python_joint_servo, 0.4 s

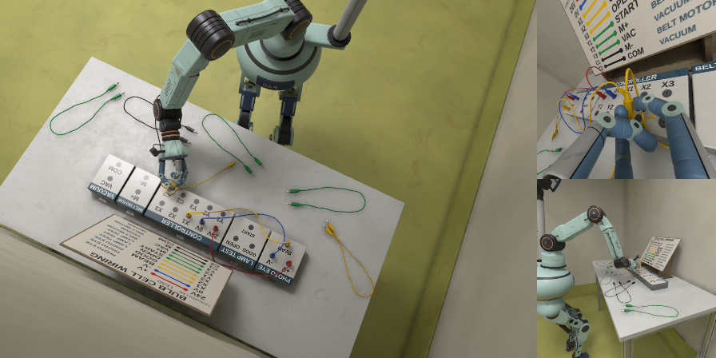R joints 46 50 104 112 69 -1, 536 -292 111, 92 26 -30, -16 -45 -88, 18, tips 0 28 101, 14 8 144, -1 -8 132. Torso joints 269. Base. Camera 938 -116 1531, -31 8 -95, -9 99 11
arm.servo_j([0.798, 0.865, 1.815, 1.963, 1.199, -0.009])
arm.gripper.move(0.018)
arm.move_thumb(0.000, 0.028, 0.101)
arm.move_index(0.014, 0.008, 0.144)
arm.move_middle(-0.001, -0.008, 0.132)
torso.move(0.269)
base.move(0.000, 0.000, 0.000)

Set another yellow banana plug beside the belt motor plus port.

arm.servo_j([0.782, 0.882, 1.800, 1.986, 1.195, -0.017])
arm.gripper.move(0.003)
arm.move_index(0.008, 0.004, 0.140)
arm.move_middle(0.002, -0.005, 0.133)
